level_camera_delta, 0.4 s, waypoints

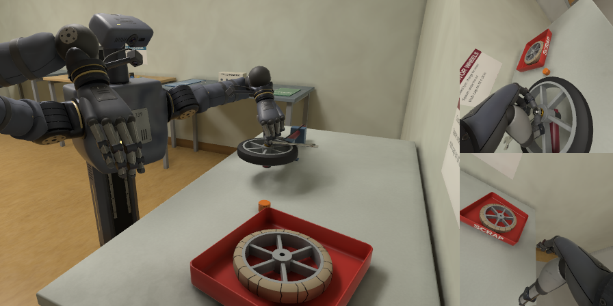R -196 212 547, 0 100 0, 67 0 -75, 96, tips 15 -12 123, 21 106 124, 4 106 125, -13 107 122, -28 104 102. L 122 319 946, 17 98 -2, -7 3 100, 6, tips 18 -32 107, 18 -61 109, 7 -45 63, -10 -43 56, -22 -42 51. Base. Camera 434, 0 35 94, 100 0 0

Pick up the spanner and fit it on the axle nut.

R500500500t500500500i500500500r500500500l500500500 L501501500499498500494t502479486i505522484m500500500r500500500l500500500
